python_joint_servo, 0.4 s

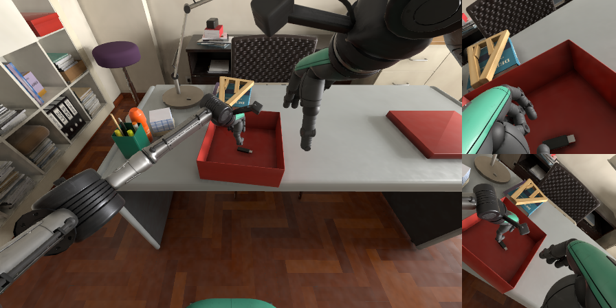R joints 81 42 -45 133 62 -115 68, 415 -117 326, 0 0 -100, 100 0 0, 96, tips 15 -12 123, 21 106 124, 4 106 125, -13 107 122, -28 104 102. L joints 63 11 -56 69 36 -60 41, 645 -41 79, -3 -26 -97, -98 17 -2, 22, tips 17 -21 107, 17 -73 107, 6 -43 74, -10 -41 64, -22 -40 59. Torso joints 222. Camera 151 0 522, 68 0 -73, 0 -100 0
right.servo_j([1.406, 0.741, -0.780, 2.324, 1.077, -2.011, 1.191])
right.gripper.move(0.096)
right.move_thumb(0.015, -0.012, 0.123)
right.move_index(0.021, 0.106, 0.124)
right.move_middle(0.004, 0.106, 0.125)
right.move_ring(-0.013, 0.107, 0.122)
right.move_little(-0.028, 0.104, 0.102)
left.servo_j([1.104, 0.195, -0.969, 1.212, 0.635, -1.040, 0.723])
left.gripper.move(0.022)
left.move_thumb(0.017, -0.021, 0.107)
left.move_index(0.017, -0.073, 0.107)
left.move_middle(0.006, -0.043, 0.074)
left.move_ring(-0.010, -0.041, 0.064)
left.move_little(-0.022, -0.040, 0.059)
torso.move(0.222)

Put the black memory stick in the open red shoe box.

left.servo_j([1.148, 0.255, -0.915, 1.364, 0.683, -1.194, 0.737])
left.move_index(0.016, -0.073, 0.107)
left.move_ring(-0.010, -0.041, 0.065)
left.move_little(-0.021, -0.039, 0.060)
